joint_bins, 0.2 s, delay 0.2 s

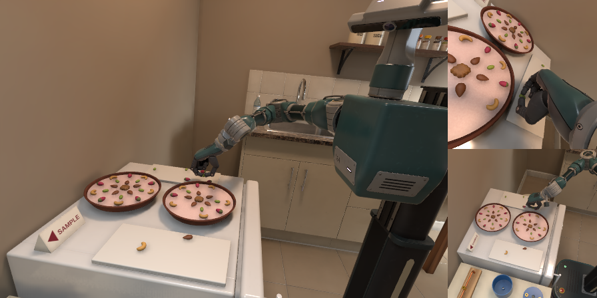R joints 72 62 -86 125 41 -70 71, 496 -173 47, 0 -1 -100, 100 0 0, 0, tips 18 35 106, 19 55 108, 7 44 67, -10 41 60, -21 40 54. Torso joints 681. Base. Camera 369 580 432, 8 -94 -33, -99 -11 9

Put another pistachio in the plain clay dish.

123 105 126 127 124 97 162 0 128 128 128 128 128 128 128 128 128 128 128 128 128 128 128 128 128 128 128
